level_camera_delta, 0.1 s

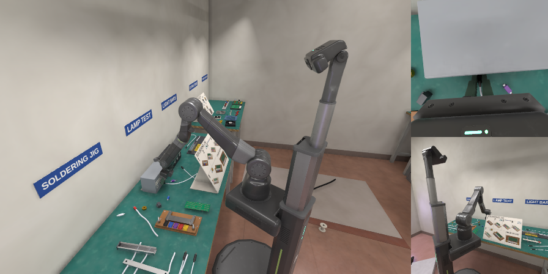R -287 837 1061, -32 94 8, 24 0 97, 10. Base. Camera 1666, 0 43 90, 100 1 0

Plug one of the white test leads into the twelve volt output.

R500500500500500500516
